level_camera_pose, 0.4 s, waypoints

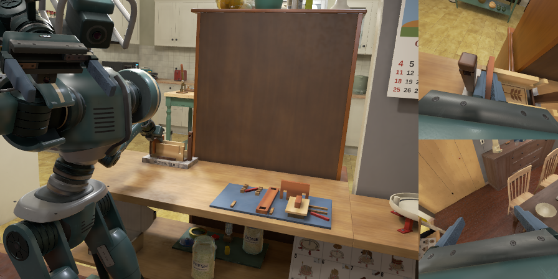R -197 53 520, 63 50 -59, -69 2 -72, 110. L -236 414 1770, 27 60 76, 94 -1 -33, 11. Base. Camera 1324, 1 22 98, 100 -5 0
R451513380563550441431502428110 L441604693527560576594499467011 B500500500

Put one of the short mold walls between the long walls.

L441606692527560576594499467000
